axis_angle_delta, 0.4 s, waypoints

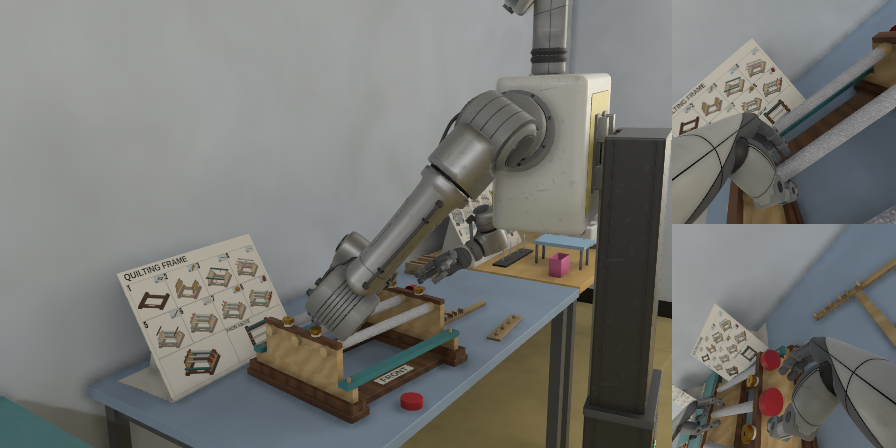R 438 -399 181, 14 98 -15, 84 -20 -51, 61, tips 12 12 134, 26 90 135, 7 90 135, -11 44 71. L 547 -6 147, 0 0 -100, -96 28 0, 36, tips 14 -24 134, 26 -77 135, 7 -77 135, -11 -44 71. Base. Camera -211 1291 739, 48 -85 -22, -87 -49 -3

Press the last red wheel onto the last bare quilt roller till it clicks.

right position: -3.4 1.6 5.4; rotation: -0.58 -0.26 0.77 17.8; gripper: 6.2; thumb: 0.0 0.0 0.0; index: 0.0 0.1 0.0; middle: 0.0 0.0 0.0; ring: 0.0 0.0 -0.1
left position: 0.0 0.0 0.0; gripper: 3.6; thumb: 0.0 0.1 0.0; index: 0.0 0.0 0.0; middle: 0.0 0.0 0.0; ring: 0.0 0.0 0.0
base: 0.0 0.0 0.0
